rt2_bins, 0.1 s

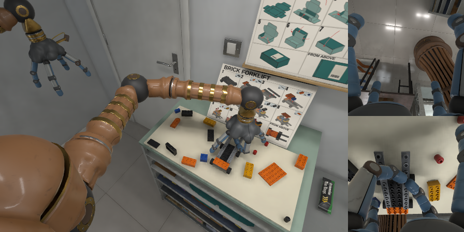R 305 -805 53, -1 -1 -100, -99 14 1, 3, tips 0 -11 163, 121 0 175, 0 11 163, -121 0 175. L 745 -120 335, 0 0 -100, 0 -100 0, 195, tips 0 110 179, 110 0 179, 0 -110 179, -110 0 179. Base. Camera -73 -448 748, 69 -14 -71, -29 -95 -9

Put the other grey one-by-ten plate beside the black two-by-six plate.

0 128 128 128 128 128 128 246 128 127 128 128 128 128 128 129 128 128 128 128 128 128 128 128 128 128 0 128 128 128 128 128 128 128 128 128 128 128 128 128 128 128
